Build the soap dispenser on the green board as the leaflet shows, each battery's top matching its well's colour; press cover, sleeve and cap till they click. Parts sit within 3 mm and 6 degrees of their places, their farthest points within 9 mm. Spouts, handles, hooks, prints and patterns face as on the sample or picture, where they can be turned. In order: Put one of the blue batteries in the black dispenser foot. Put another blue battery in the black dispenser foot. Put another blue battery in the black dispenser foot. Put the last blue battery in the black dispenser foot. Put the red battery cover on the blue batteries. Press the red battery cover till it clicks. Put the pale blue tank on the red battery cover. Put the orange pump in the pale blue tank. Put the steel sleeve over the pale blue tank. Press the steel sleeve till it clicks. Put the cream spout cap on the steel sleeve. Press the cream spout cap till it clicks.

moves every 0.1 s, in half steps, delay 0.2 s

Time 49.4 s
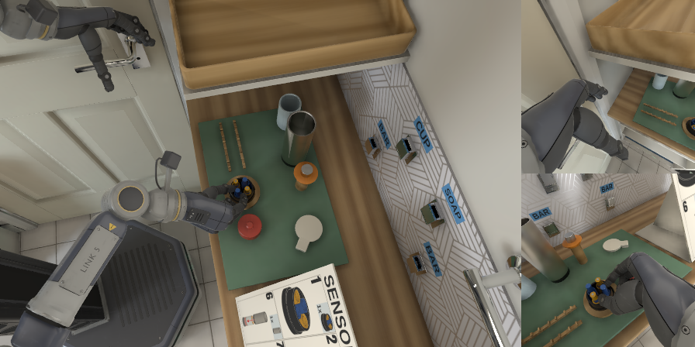C568 R492685312543569559579504439005t515533625i516561625m506544569r490541561l478540555e417645228 L444637359538590478450499413096t515512623i521394624m504394625r487393622l472396602e358640317

R497466497m500500502r500500502l500500502
R499462487r500499503
R501470470501498498500m500500502
R505484446499498497500i499501500m500500502r500499503l500500502
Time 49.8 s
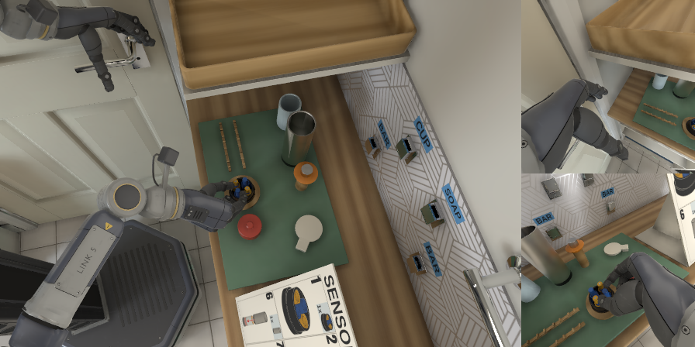C568 R492680312543569559579504439007t515531625i516561625m506544570r490541562l478540556e417645227 L444637359538590478450499413096t515512623i521394624m504394625r487393622l472396602e358640317

R509498420m500500502
R510508416497500497500m500500502
R510516435497502497500m500500502r500500501l501499501e492486452
R509516459496502499500l501499501
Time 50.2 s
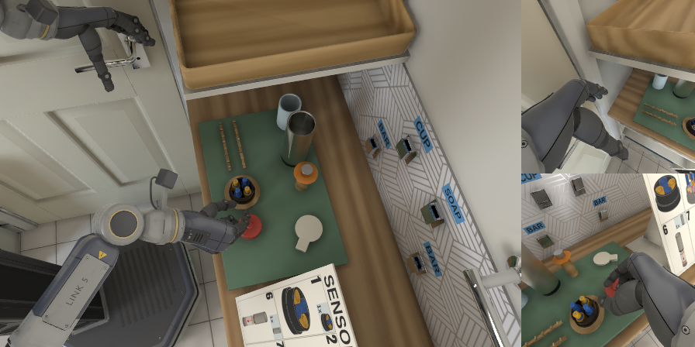C568 R493678298543569558579502439007t515531625i515563625m506544573r490540565l478540558e414644218 L444637359538590477450499413096t515512623i521394624m504394625r487393622l472396602e358640317

R505512482
R502506494
R499502497
hold
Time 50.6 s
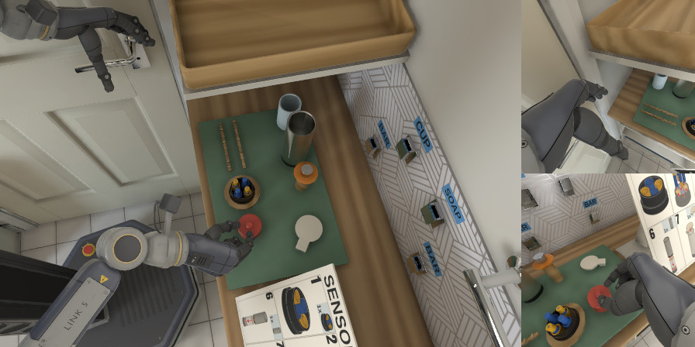C568 R495681291544570557579500439007t515531625i515563625m506544574r490540566l479539559e412642211 L444637359538590478450499413096t515512623i521394624m504394625r487393622l472396602e358640317

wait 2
Rt500499500i500502501m500500501
Rt500490502i500513503m499500512
Rt500475502i502526502m499510532
Rt500464499i505534498m499539546
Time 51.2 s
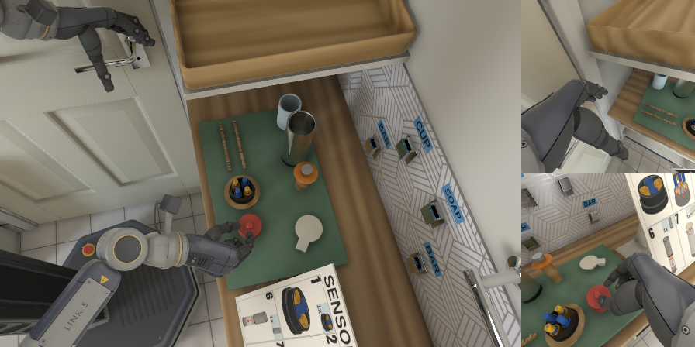C568 R495681290544570557579500439008t515531625i515563625m506544574r490540566l479539559e412642211 L444637359538590478450499413096t515512623i521394624m504394625r487393622l472396602e358640317

Rt500467497i505529496m501559537
Rm501545517
Ri504507498m501528502
hold
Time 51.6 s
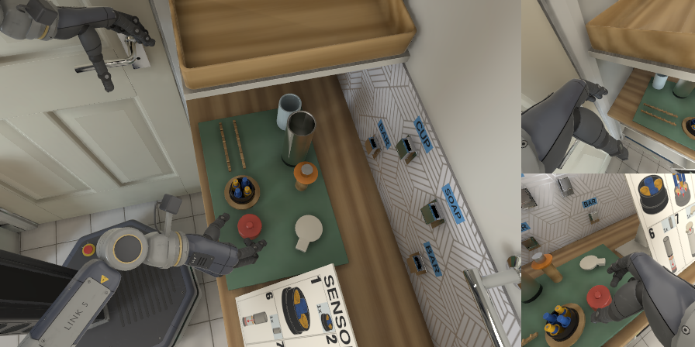C568 R495681291544570557579500439077t515497625i519599626m505578623r490540566l479539559e412642211 L444637359538590478450499413096t515512623i521394624m504394625r487393622l472396602e358640317

hold
hold
hold
hold
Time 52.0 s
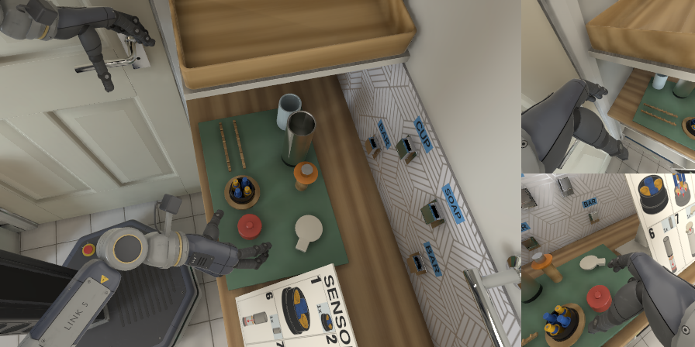C568 R495681291544570557579500439096t515488623i523606624m506606625r490540566l479539559e412642211 L444637359538590478450499413096t515512623i521394624m504394625r487393622l472396602e358640317

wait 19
R501506503t500511502i500490502m500495500
R504514506t500517502i500483502m500488500
R509524510t500515501m500488500
R511530515t500504500i500496500m500488500
R510530514t500503500i500498500m500495500
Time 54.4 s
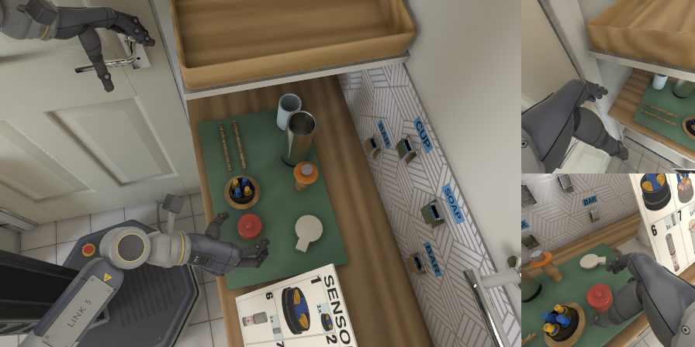C568 R496683291544570557579500439080t515500625i523593626m506598625r490540566l479539559e413642212 L444637359538590478450499413096t515512623i521394624m504394625r487393622l472396602e358640317

R507522511t500502500i500502500m501500500
R502514505t500510500i500498500m500499500r500500499
R501508503t500501500m500497500r499500500
Rt500507500i500497500m500495500
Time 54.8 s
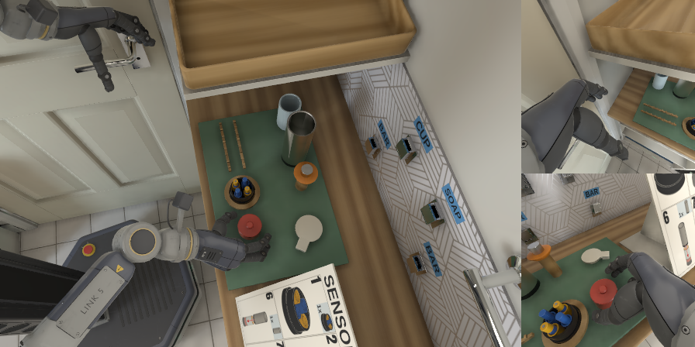C568 R498689294544570557579500439071t515505625i523590626m506592625r490540566l479539559e413643216 L444637359538590478450499413096t515512623i521394624m504394625r487393622l472396602e358640317

Rt500496500i500499500m500498500r500500501
hold
Rm500501500
Rt500503500i500498500m500496500
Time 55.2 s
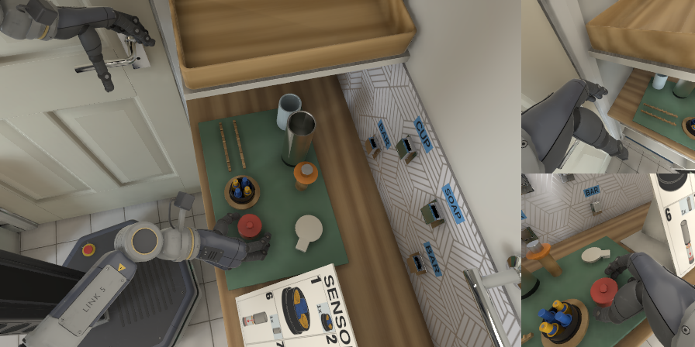C568 R499690295544570557579500439064t515508625i523588626m506588625r490540566l479539559e413643217 L444637359538590478450499413096t515512623i521394624m504394625r487393622l472396602e358640317

Rt500504500m500495500
Ri500497500m500495500
Rt500503500i500497500m500495500
Rt500503500i500497500m500495500
Rt500503500i500497500m500495500
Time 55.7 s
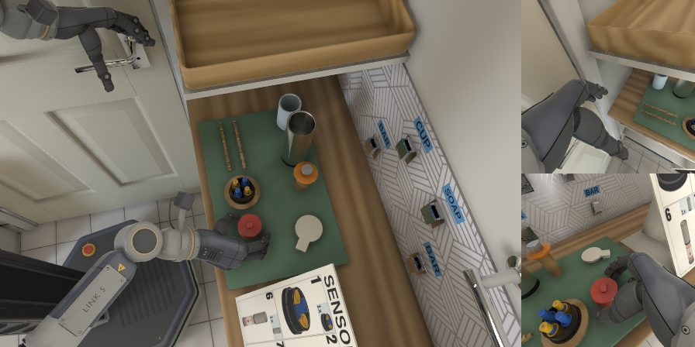C568 R499690295544570557579500439060t515509625i523586626m506583625r490540566l479539559e413643217 L444637359538590478450499413096t515512623i521394624m504394625r487393622l472396602e358640317

Rt500504500i501496500m500495500
Rm500495500
Rt500504500i500496500m500495500
Rt500499500i500495500m500500499
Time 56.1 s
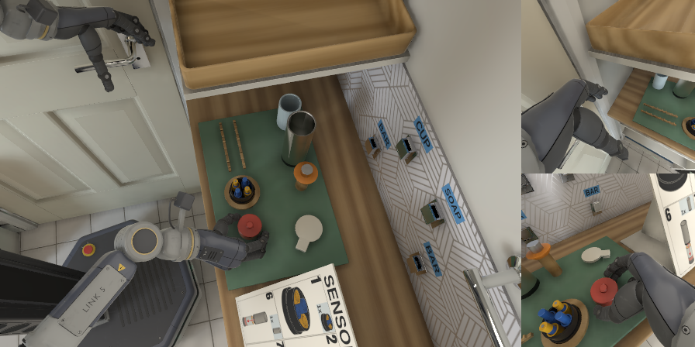C568 R499690295544570557579500439052t515513625i523582626m506577625r490540566l479539559e413643217 L444637359538590478450499413096t515512623i521394624m504394625r487393622l472396602e358640317

Ri500494500m500501500
Ri500494500
Ri500493499
Rt500504499i500498499m500498499
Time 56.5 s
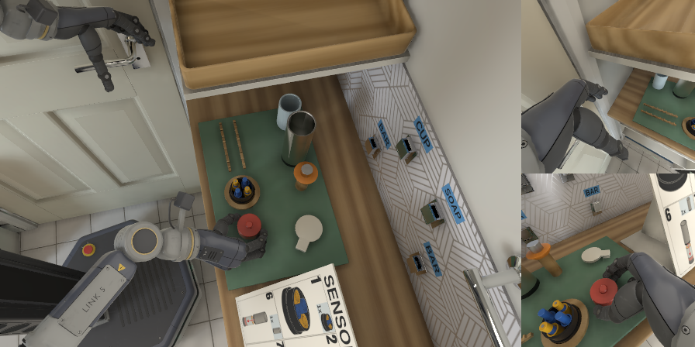C568 R499690295544570557579500439049t515512625i524576626m506576625r490540566l479539559e413643217 L444637359538590478450499413096t515512623i521394624m504394625r487393622l472396602e358640317

Rt501510499i499497499m500496499r500501498l500500499
Rt501516498i499495499m500494498r500500497l500500497
Ri499493499r500500497l501500497
R498496499i499492499m500493499r500500497
